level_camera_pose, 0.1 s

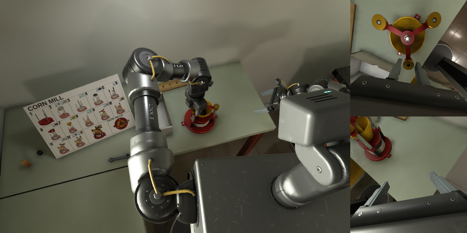R 458 992 658, -56 79 27, 44 0 90, 108. L 116 948 580, 5 100 3, 51 0 -86, 35. Base. Camera 1128, 2 87 50, 100 -2 0
R614748415444579527544500590108 L529737395505600503551500414035 B500500500

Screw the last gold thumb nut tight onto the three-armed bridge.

L529738395500600500551500414035
